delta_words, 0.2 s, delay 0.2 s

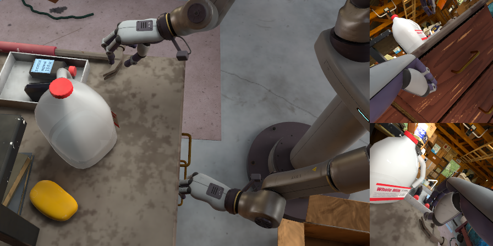R -134 691 577, -44 90 -2, -90 -44 -4, 26, tips 17 30 137, 24 73 137, 6 73 138, -11 30 88. L 60 926 306, -44 88 19, 81 48 -34, 0, tips 16 -45 136, 23 -57 138, 6 -55 137, -12 -53 133. Camera 1054, 5 87 49, 100 -6 0

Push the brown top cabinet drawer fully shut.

R right 0 close 1t500500500i500500500m500501500r500500500 L left 8 up 1 away 1 tipaway 0t500496499i500503499m500500500r499496501
